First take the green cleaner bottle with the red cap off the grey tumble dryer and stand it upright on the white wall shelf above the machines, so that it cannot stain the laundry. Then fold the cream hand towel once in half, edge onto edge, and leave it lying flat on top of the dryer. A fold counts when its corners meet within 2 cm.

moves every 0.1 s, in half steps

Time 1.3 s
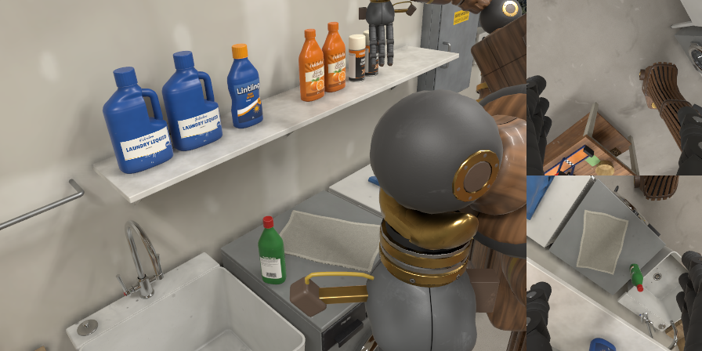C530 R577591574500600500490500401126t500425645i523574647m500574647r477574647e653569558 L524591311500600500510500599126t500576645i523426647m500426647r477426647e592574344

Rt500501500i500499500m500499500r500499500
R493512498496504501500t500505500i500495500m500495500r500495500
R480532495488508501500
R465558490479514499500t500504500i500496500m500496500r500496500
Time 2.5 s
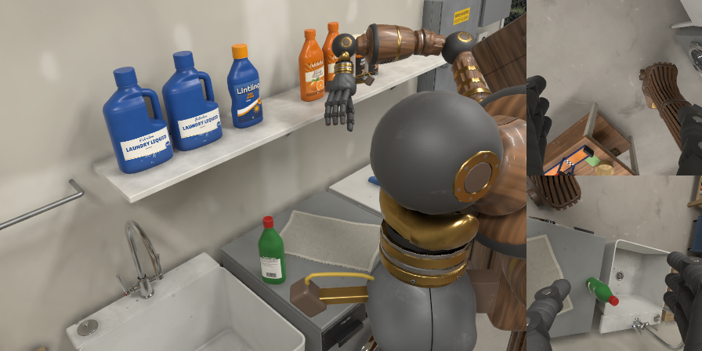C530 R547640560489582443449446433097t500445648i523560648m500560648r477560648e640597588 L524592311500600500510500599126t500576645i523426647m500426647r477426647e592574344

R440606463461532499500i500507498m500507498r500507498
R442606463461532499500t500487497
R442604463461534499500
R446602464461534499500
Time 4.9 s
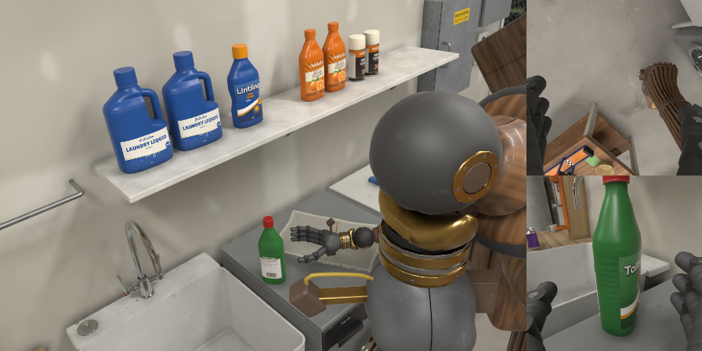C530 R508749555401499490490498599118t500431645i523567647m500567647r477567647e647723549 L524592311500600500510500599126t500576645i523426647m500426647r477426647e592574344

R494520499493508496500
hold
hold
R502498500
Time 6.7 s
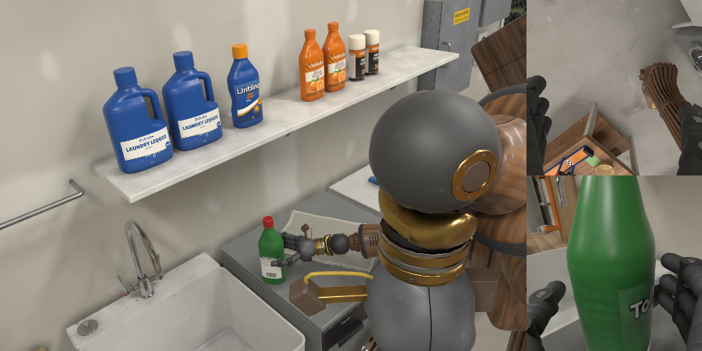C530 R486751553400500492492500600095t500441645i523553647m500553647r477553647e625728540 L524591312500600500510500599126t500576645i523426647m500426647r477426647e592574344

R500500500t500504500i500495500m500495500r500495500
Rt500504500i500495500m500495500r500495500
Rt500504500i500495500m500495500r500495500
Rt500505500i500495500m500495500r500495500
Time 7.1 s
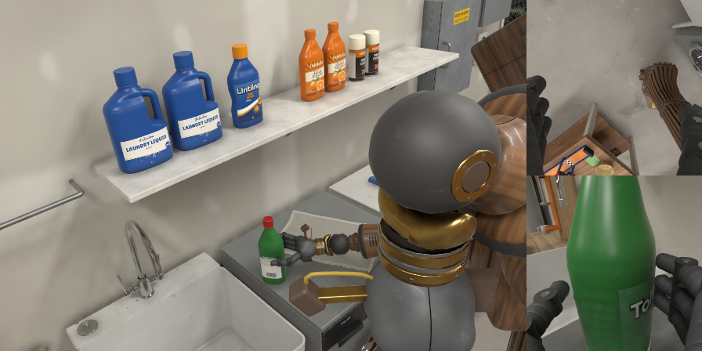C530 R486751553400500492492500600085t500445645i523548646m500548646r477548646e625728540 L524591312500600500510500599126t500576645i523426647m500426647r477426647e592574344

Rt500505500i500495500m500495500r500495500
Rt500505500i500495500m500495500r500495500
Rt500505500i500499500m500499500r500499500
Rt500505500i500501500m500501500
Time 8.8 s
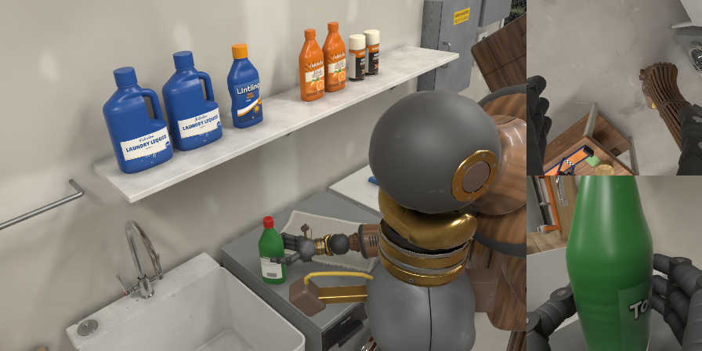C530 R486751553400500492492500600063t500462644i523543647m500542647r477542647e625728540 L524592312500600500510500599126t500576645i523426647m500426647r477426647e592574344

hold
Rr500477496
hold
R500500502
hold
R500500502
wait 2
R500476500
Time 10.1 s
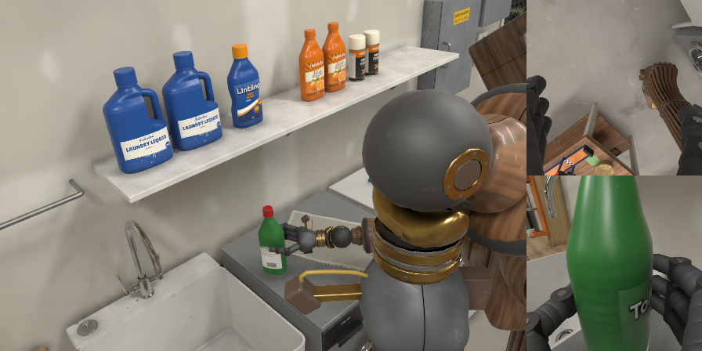C530 R488739556400501504504500600062t500462644i523542646m500542647r477542647e631728541 L523592312500600500510500599126t500576645i523426647m500426647r477426647e592574344

R534412506500544502500
R532404503500540500500
R527386500500532502500
R521374495500522502500
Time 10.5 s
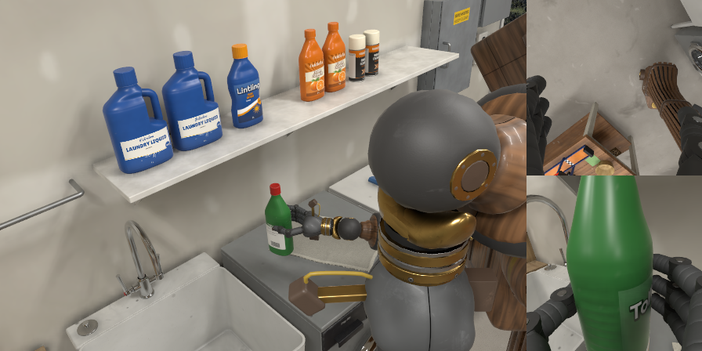C530 R495719557406500533533500594062t500462644i523542646m500542647r477542647e635730535 L524591312500600500510500599126t500576645i523426647m500426647r477426647e592574344

R517370492500514500500
R514368488
R515368486502502501500
R515368486
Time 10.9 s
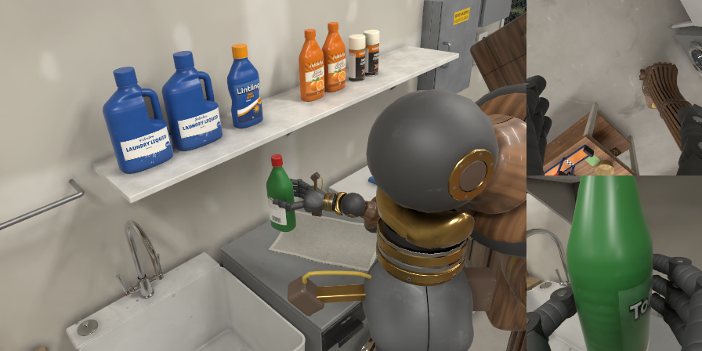C530 R498692556408501539539500592062t500462644i523542646m500542647r477542647e629729536 L524591312500600500510500599126t500576645i523426647m500426647r477426647e592574344

R513370487500498502500
R512372489
R515372492
R516370496
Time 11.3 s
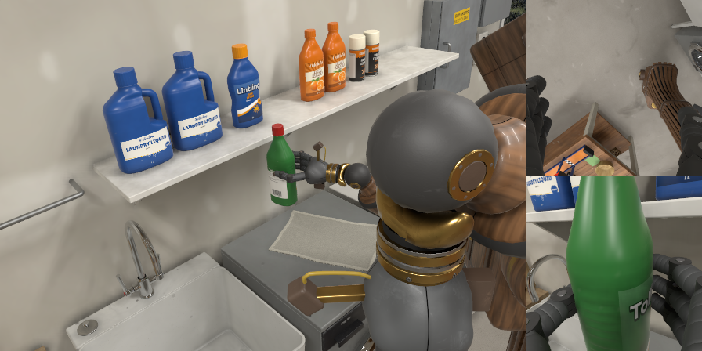C530 R501665554408501538538501592062t500462644i523542646m500542647r477542647e614725543 L524592312500600500510500599126t500576645i523426647m500426647r477426647e592574344

R517370502
R519372510
R523374517500502502500
R532380529500508500500
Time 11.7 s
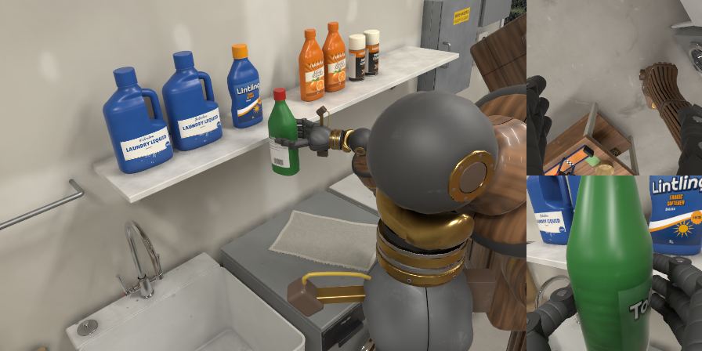C530 R504638556408501539539500592062t500462644i523542646m500542647r477542647e595712555 L524592312500600500510500599126t500576645i523426647m500426647r477426647e592574344

R541388543500514500500
R551404560502520501500
R560424576502528501500
R566442585500534502500
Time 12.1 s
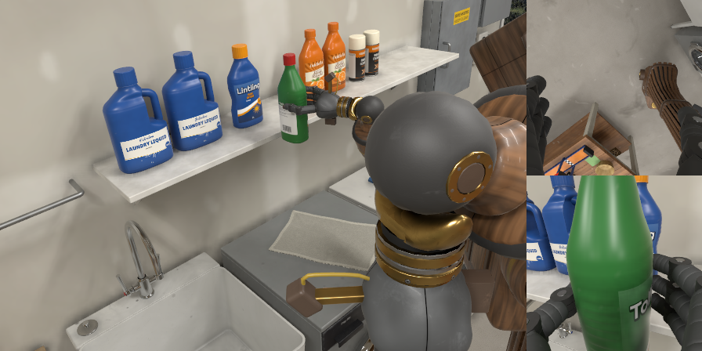C530 R515618569415501552552500585062t500462644i523542646m500542647r477542647e590692572 L524592312500600500510500599126t500576645i523426647m500426647r477426647e592574344

R567456589500536502500
R559468580500534500500
R551474568500530500500
R539482552500524500500
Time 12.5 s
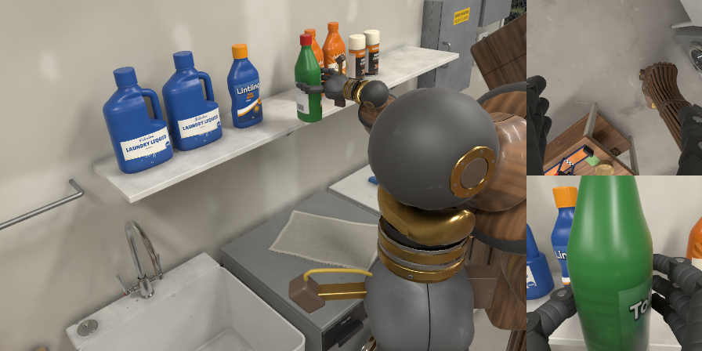C530 R527611587430500571571500570062t500462644i523542646m500542647r477542647e600678586 L524591312500600500510500599126t500576645i523426647m500426647r477426647e592574344

R529486536502518500500
R519490520502510500500
hold
hold
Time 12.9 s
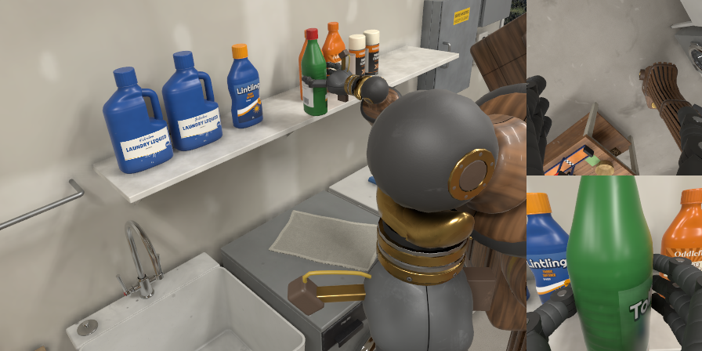C530 R531609593436500577577500564062t500462644i523542646m500542647r477542647e605674591 L524591312500600500510500599126t500576645i523426647m500426647r477426647e592574344

R501496498
hold
hold
hold
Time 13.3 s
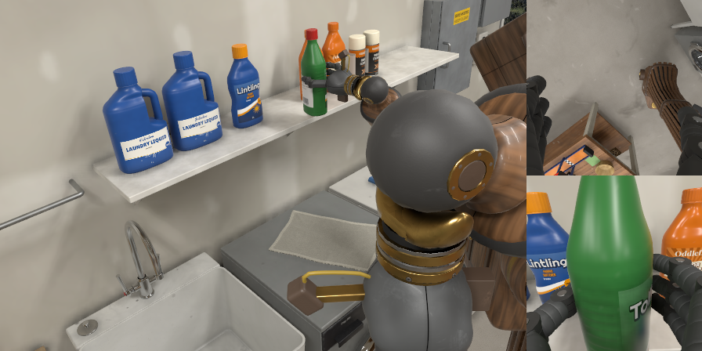C530 R531610593436500577577500564062t500462644i523542646m500542647r477542647e605674590 L524592312500600500510500599126t500576645i523426647m500426647r477426647e592574344

R505494495
hold
hold
hold
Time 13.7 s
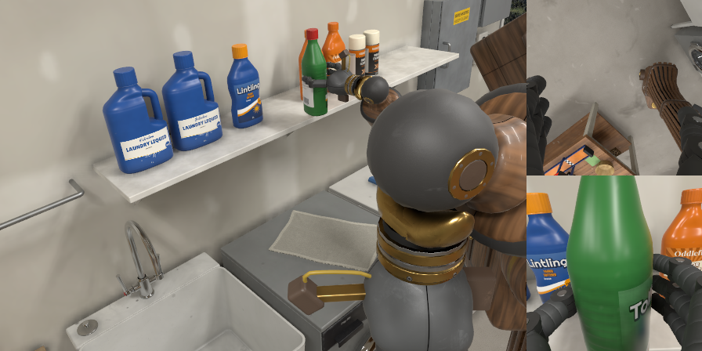C530 R532609592436500577577500564062t500462644i523542646m500542647r477542647e604674590 L524591312500600500510500599126t500576645i523426647m500426647r477426647e592574344

R491496513
R478496528
R464498546
R453500559500500502500
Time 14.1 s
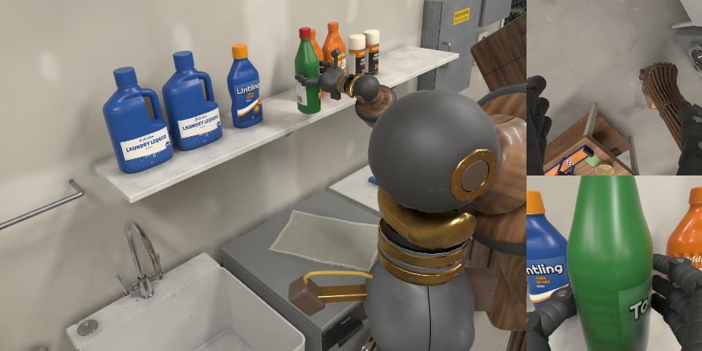C530 R525610600436500577577500564062t500462644i523542646m500542647r477542647e606674591 L524591312500600500510500599126t500576645i523426647m500426647r477426647e592574344

R447506569
R446514567
R461524551
R478530530
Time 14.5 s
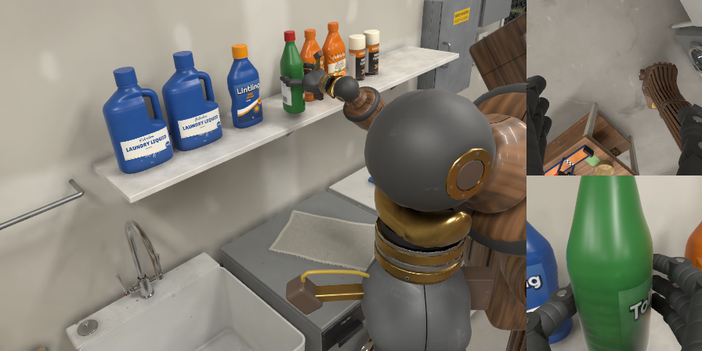C530 R514615613436500577577500564062t500462644i523542646m500542647r477542647e607676590 L523592312500600500510500599126t500576645i523426647m500426647r477426647e592574344

R492524510
R502514500
R505504495
R503498495
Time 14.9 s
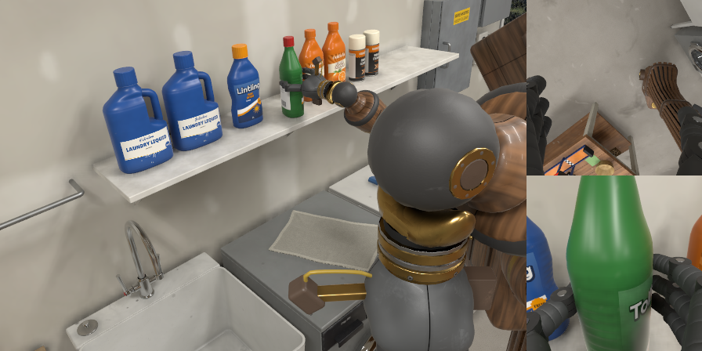C530 R514618614436500577577500564062t500462644i523542646m500542647r477542647e610676591 L524591312500600500510500599126t500576645i523426647m500426647r477426647e592574344

hold
hold
R502498500
R504502499
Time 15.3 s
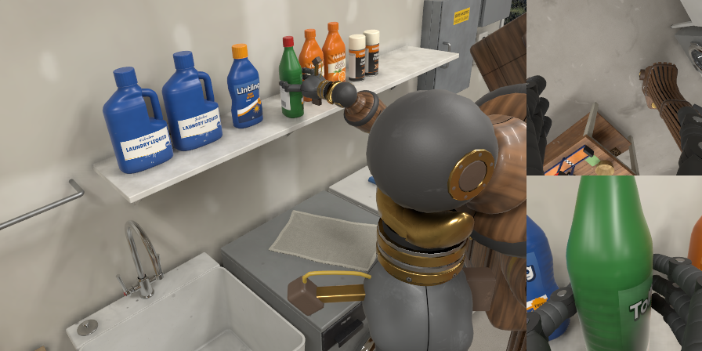C530 R514618614436500577577500564062t500462644i523542647m500542647r477542647e610676591 L524592312500600500510500599126t500576645i523426647m500426647r477426647e592574344

R504506499
R502496500
hold
hold
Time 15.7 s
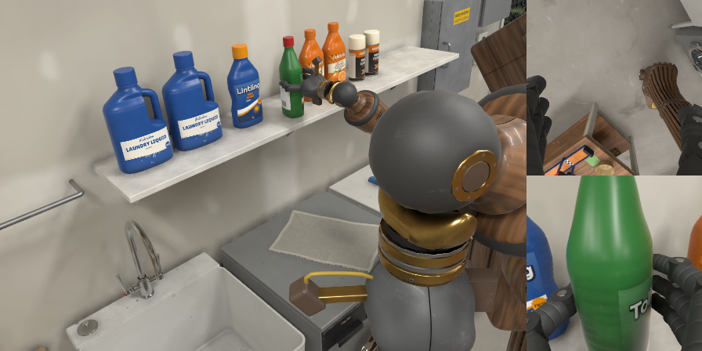C530 R514618614436500577577500564062t500462644i523542646m500542647r477542647e610676591 L524592312500600500510500599126t500576645i523426647m500426647r477426647e592574344

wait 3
R502498500t500525494i500484498m500484498r500484498
Rt500507499i500495500m500495500r500495500
Rt500499500i500501500m500501500r500501500
Rt500498500i500502500m500502500r500502500
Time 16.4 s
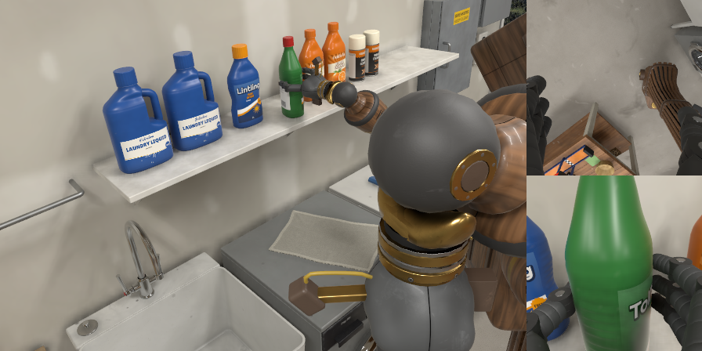C530 R514618614436500577577500564066t500459644i523543647m500543647r477543647e610676591 L524591312500600500510500599126t500576645i523426647m500426647r477426647e592574344

Rt500498500i500503500m500503500r500503500
Rt500497500i500504500m500504500r500504500
Rt500485500i500513500m500513500r500513500
Rt500476500i500516500m500516500r500516500
R502500500t500482500i500511500m500511500r500511500
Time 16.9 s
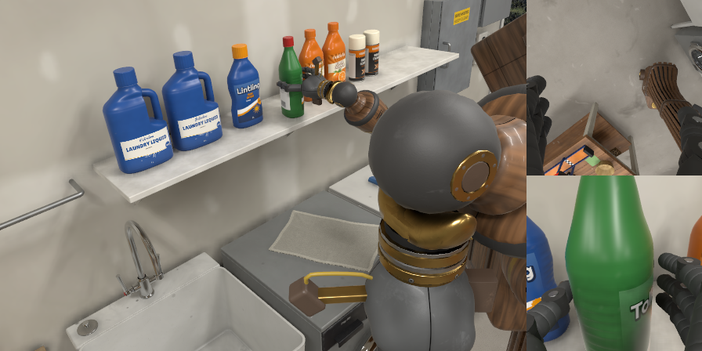C530 R514618614436500577577500564089t500448645i523555647m500555647r477554647e610676591 L524592312500600500510500599126t500576645i523426647m500426647r477426647e592574344

Rt500491500
hold
hold
hold
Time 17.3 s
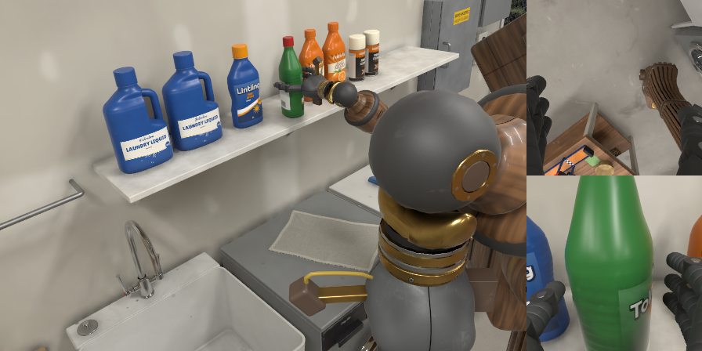C530 R514618614436500577577500564102t500440645i523559647m500559647r477559647e611676591 L524592312500600500510500599126t500576645i523426647m500426647r477426647e592574344

hold
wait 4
R503498495
R514498482
R529498466
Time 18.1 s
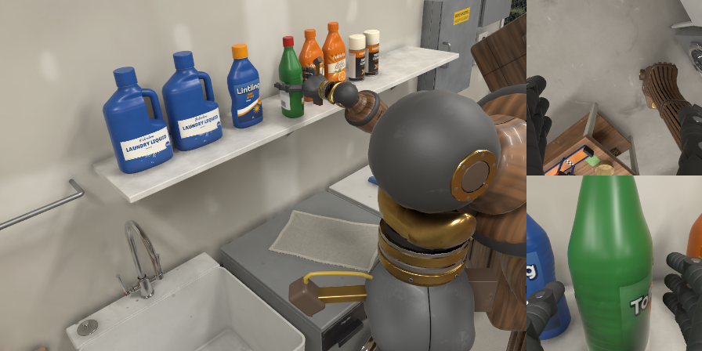C530 R515618612436500577577500564102t500439645i523559647m500559647r477559647e611675592 L524592312500600500510500599126t500576645i523426647m500426647r477426647e592574344

R543494448
R553492438
R549496439498500499500
R539504447495498497500
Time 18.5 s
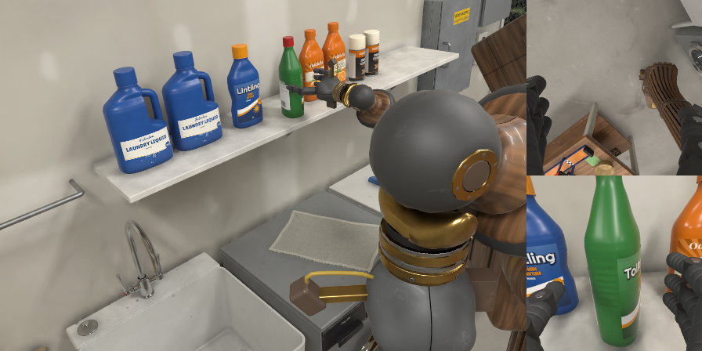C530 R525617600436500577577500564102t500439645i523559647m500559647r477559647e616671594 L524591312500600500510500599126t500576645i523426647m500426647r477426647e592574344

R522512462493496496500
R510516475493496496500
R503510489495498497500
R501504498
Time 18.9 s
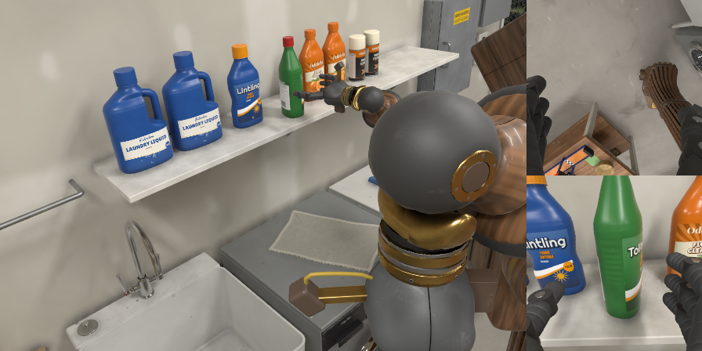C530 R528620594434505575575501566102t500439645i523559647m500559647r477559647e616671595 L524592312500600500510500599126t500576645i523426647m500426647r477426647e592574344

hold
hold
hold
hold
R499500502
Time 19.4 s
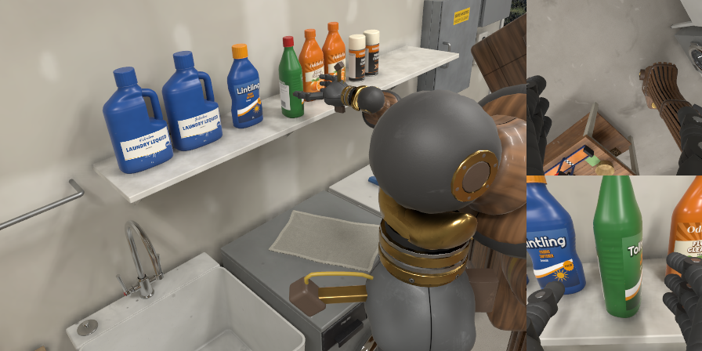C530 R528620594434505575575501566102t500439645i523559647m500559647r477559647e616671595 L524592312500600500510500599126t500576645i523426647m500426647r477426647e592574344

hold
hold
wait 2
Rt500497501i500508499m500503500r500508499
Rt500492501i500519496m500508500r500523495
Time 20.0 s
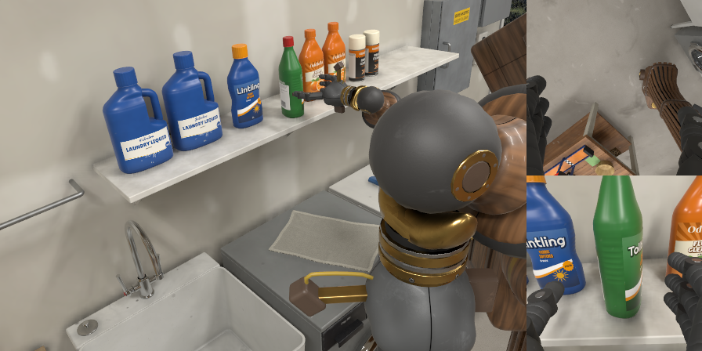C530 R528620594434505575575501566105t500438645i523563647m500560647r477563647e616671595 L524592312500600500510500599126t500576645i523426647m500426647r477426647e592574344

Rt500490501i500532490m500512500r500534489
Rt500490500i500531487m500512499r500533485
Rt500491499i500523488r500523486
Ri500512492m500503500r500513491
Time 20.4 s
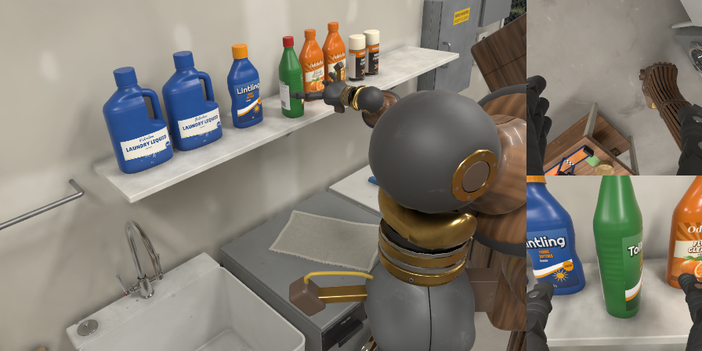C530 R528620594434505575575501566126t500426645i523596634m500573646r477598632e616671595 L524591312500600500510500599126t500576645i523426647m500426647r477426647e592574344

Ri500507495
Rt500499500i500505496
R500502498500500498500t500506500m500494500
R495518487495496497500t500513500m500488500
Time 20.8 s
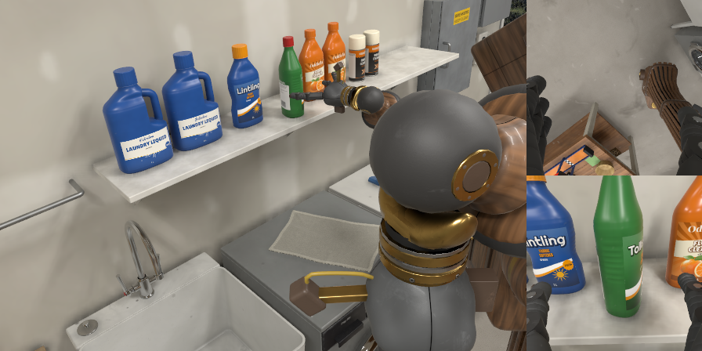C530 R528621593434506575575501566126t500427645i523602630m500570647r477603629e615672594 L524591312500600500510500599126t500576645i523426647m500426647r477426647e592574344

R490538474488494495500m500488500
R483560457481492490500t500510500m500489500
R476574444476488487500t500508500m500489500
R473586439476488485500t500506500m500489500
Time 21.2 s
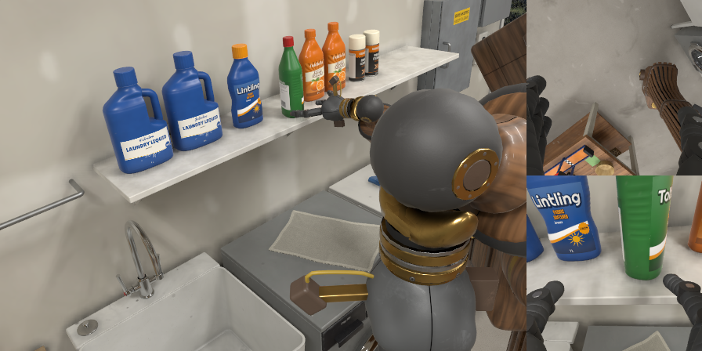C530 R524635583430522568570505571099t500439646i523602629m500556647r477603629e606684586 L524591312500600500510500599126t500576645i523426647m500426647r477426647e592574344

R475594438475488483500t500506500m500489500
R478600442475488483500t500506500m500489500
R478602452479490480500t500507500m500489500
R474606469482492476500t500508500m500489500
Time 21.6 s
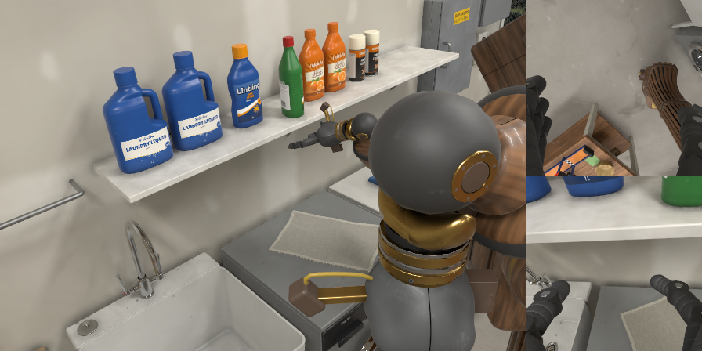C530 R518658572430542557565508575080t500446646i523602629m500543647r477603629e599702570 L524591312500600500510500599126t500576645i523426647m500426647r477426647e592574344

R467610483483492473500t500509500m500488500
R460610495485492473500t500509500m500488500
R458610504487492472500t500509500m500488500
R456608513487492472500t500509499m500488499
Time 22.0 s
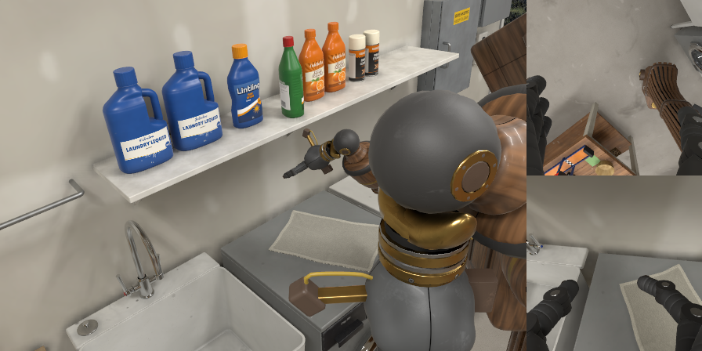C530 R510683571438562548562502578057t500455646i523602629m500530647r477603629e600710560 L524592312500600500510500599126t500576645i523426647m500426647r477426647e592574344

R457606517487492472500t500509499m500494499
R456606523487492472500t500511500m500495500
R455606527487490472500t500512500
R453602534488490474500t500512500
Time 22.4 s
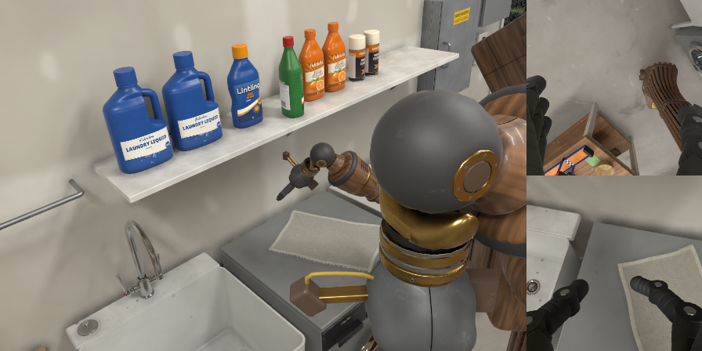C530 R500706576450578537557497582040t500466645i523602629m500524647r477603629e598712557 L524591312500600500510500599126t500576645i523426647m500426647r477426647e592574344

R454600538488490474500t500502500m500498500
R455600542486490475500t500509498i500497502m500484495r500497502
R457600543486490477500t500505500i500500499m500500499r500499500
R463600544485490479500t500509498i500499501m500490497r500499501
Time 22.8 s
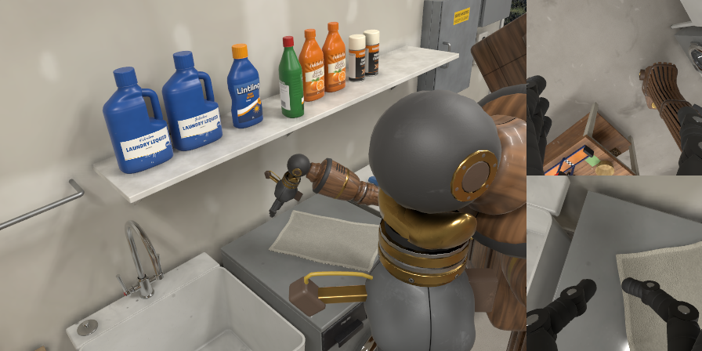C530 R490729584464590525549496587025t500473645i523601630m500516645r477601630e591709555 L524592312500600500510500599126t500576645i523426647m500426647r477426647e592574344

R469600542485490479500t500503500i500502498m500508502r500502498
R476594539488490482500
R481588533488490486500
R488588528491492490500
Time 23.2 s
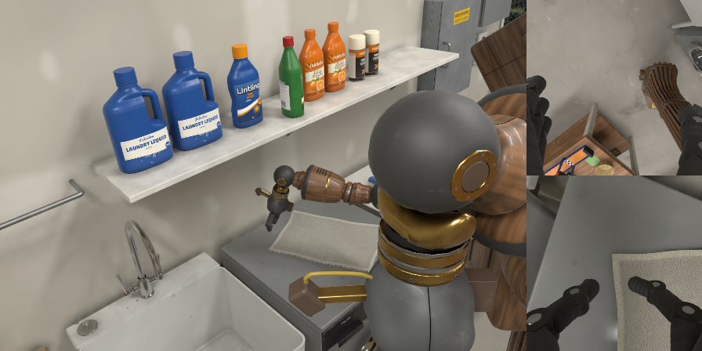C530 R486751592475596513542499591029t500476644i523602629m500522646r477602629e581702554 L524592312500600500510500599126t500576645i523426647m500426647r477426647e592574344

R493588522494494491500
R497582513497496495500
R499572506
R500556502
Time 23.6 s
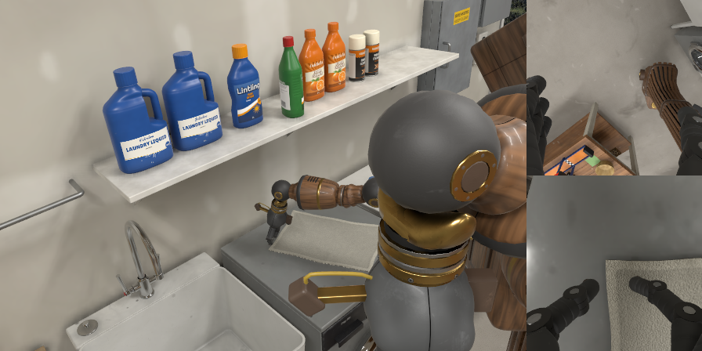C530 R485769594479597510540500592030t500475644i523602629m500523646r477602629e575697552 L524592312500600500510500599126t500576645i523426647m500426647r477426647e592574344

R500536500
R500516500
R500506502500500500500
R500500502
